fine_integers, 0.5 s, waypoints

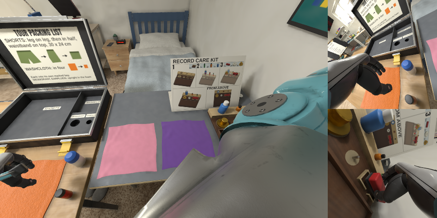R 41 -688 63, -36 -42 -83, 77 -64 -1, 27, tips 16 27 123, 21 69 125, 4 69 125. L 479 161 166, 0 -1 -100, -100 0 0, 40, tips 15 -19 124, 21 -74 125, 4 -74 125. Base. Head -46 49. Camera 130 -56 560, 46 -47 -75, -72 -70 0
4083,-68786,6329,25287,11941,-7736,2683,1550,2696,12334,2079,6875,12496,391,6882,12463,47850,16100,16587,22158,-22162,33,3991,1521,-1923,12418,2119,-7402,12496,407,-7428,12498,0,0,0,-7984,8484

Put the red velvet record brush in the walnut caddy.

4133,-68854,5894,25208,12050,-7717,1254,1774,4358,11874,2024,5729,12162,415,6297,12274,47862,16123,16566,22156,-22163,30,3960,1533,-1872,12421,2117,-7407,12493,411,-7360,12491,0,-3,-1,-7980,8484
